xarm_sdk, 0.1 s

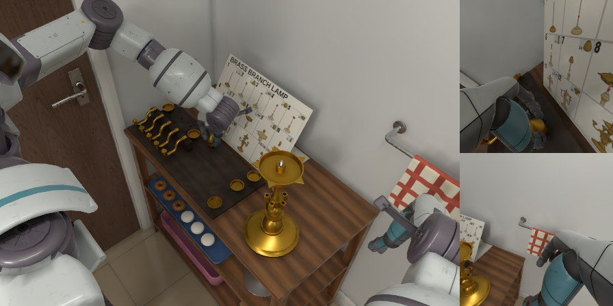R 565 -504 445, 0 36 -93, 100 2 1, 43, tips 21 15 153, 22 101 155, 9 55 93. L 689 214 69, 0 0 -100, -13 -99 0, 24, tips 22 -35 153, 33 -79 155, 8 -79 154. Base. Camera 61 -608 1117, 44 51 -74, 76 -65 0
right.set_servo_cartesian([565.0, -504.2, 444.7, 179.5, -20.8, 91.6])
right.set_gripper_position(305)
right.move_thumb(21.3, 14.7, 153.0)
right.move_index(21.6, 101.0, 154.7)
right.move_middle(8.8, 54.6, 92.9)
left.set_servo_cartesian([688.5, 213.9, 68.8, 179.9, -0.1, -7.5])
left.set_gripper_position(169)
left.move_thumb(21.5, -35.1, 152.9)
left.move_index(33.4, -79.2, 154.6)
left.move_middle(8.5, -79.1, 154.5)
base.move(0.0, 0.0, 0.0)

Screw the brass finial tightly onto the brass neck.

right.set_servo_cartesian([564.8, -504.1, 444.2, 179.5, -20.8, 91.6])
right.set_gripper_position(302)
right.move_thumb(21.9, 15.0, 153.1)
right.move_index(21.6, 101.6, 154.7)
right.move_middle(8.8, 54.7, 92.4)
left.set_servo_cartesian([685.8, 203.1, 93.8, 179.9, -0.1, -8.0])
left.set_gripper_position(63)
left.move_thumb(22.5, -48.1, 149.9)
left.move_index(32.4, -73.2, 152.6)
left.move_middle(8.5, -72.0, 152.5)
